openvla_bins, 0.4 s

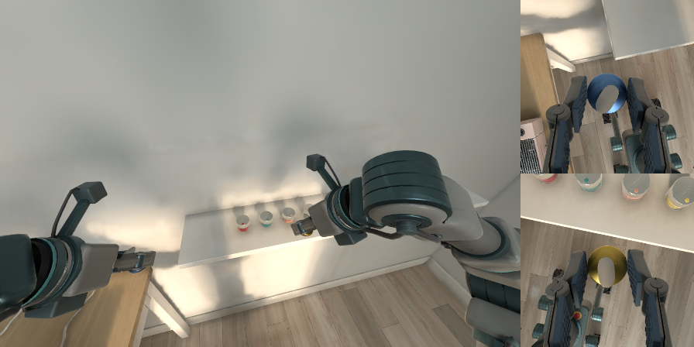R 101 111 377, -23 43 87, 90 -25 36, 36. L -229 155 315, 2 37 93, 100 1 -3, 36. Base. Head -12 36. Camera 1449, 0 -81 -59

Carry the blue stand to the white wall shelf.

128 128 128 128 128 128 0 130 126 135 128 128 128 1 128 128 128 128 128
